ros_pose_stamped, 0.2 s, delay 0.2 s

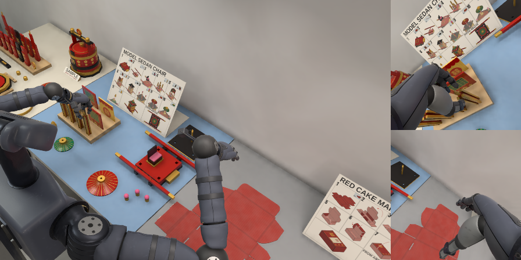R 540 -300 372, 0 0 -100, 100 0 0, 96, tips 15 -12 123, 21 106 124, 4 106 125, -13 107 122, -28 104 102. L 507 415 158, 0 0 -100, -100 0 0, 16, tips 15 -25 125, 15 -69 126, 6 -43 75, -10 -40 66, -21 -39 60. Camera -124 -688 1353, 55 41 -73, 64 -77 6
right_pose: {position: {x: 0.5404, y: -0.2996, z: 0.3719}, orientation: {x: -0.707, y: -0.707, z: 0.001, w: 0.000}}
right_gripper: {position: 0.0960}
right_thumb: {thumb_x: 0.0149, thumb_y: -0.0120, thumb_z: 0.1231}
right_index: {index_x: 0.0211, index_y: 0.1056, index_z: 0.1242}
right_middle: {middle_x: 0.0039, middle_y: 0.1063, middle_z: 0.1253}
right_ring: {ring_x: -0.0125, ring_y: 0.1067, ring_z: 0.1216}
right_little: {little_x: -0.0282, little_y: 0.1044, little_z: 0.1022}
left_pose: {position: {x: 0.5070, y: 0.4150, z: 0.1582}, orientation: {x: 0.708, y: -0.706, z: 0.001, w: 0.001}}
left_gripper: {position: 0.0164}
left_thumb: {thumb_x: 0.0150, thumb_y: -0.0249, thumb_z: 0.1246}
left_index: {index_x: 0.0154, index_y: -0.0690, index_z: 0.1256}
left_middle: {middle_x: 0.0060, middle_y: -0.0434, middle_z: 0.0745}
left_ring: {ring_x: -0.0098, ring_y: -0.0403, ring_z: 0.0662}
left_little: {little_x: -0.0209, little_y: -0.0391, little_z: 0.0597}

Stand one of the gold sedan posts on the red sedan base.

right_pose: {position: {x: 0.5404, y: -0.2997, z: 0.3718}, orientation: {x: -0.708, y: -0.706, z: 0.001, w: 0.000}}
left_pose: {position: {x: 0.5072, y: 0.4149, z: 0.1427}, orientation: {x: 0.708, y: -0.706, z: 0.001, w: 0.000}}
left_gripper: {position: 0.0051}
left_thumb: {thumb_x: 0.0150, thumb_y: -0.0323, thumb_z: 0.1246}
left_index: {index_x: 0.0155, index_y: -0.0599, index_z: 0.1257}
left_middle: {middle_x: 0.0059, middle_y: -0.0429, middle_z: 0.0742}
left_ring: {ring_x: -0.0099, ring_y: -0.0402, ring_z: 0.0664}
left_little: {little_x: -0.0214, little_y: -0.0387, little_z: 0.0594}
